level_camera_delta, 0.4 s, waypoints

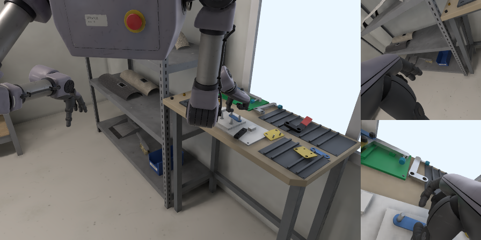R 253 581 1115, -2 99 11, 94 -2 34, 16, tips 16 25 109, 23 68 109, 5 44 74, -11 40 66, -27 37 59. L -405 512 942, 0 100 0, -15 0 -99, 96, tips 15 12 123, 26 -105 124, 5 -106 125, -16 -106 122, -40 -102 103. Base. Camera 628, 0 49 87, 100 0 0

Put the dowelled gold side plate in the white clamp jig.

R500468500500500500500t500500500i500500500m500500500r500500500l500501500 B500500500
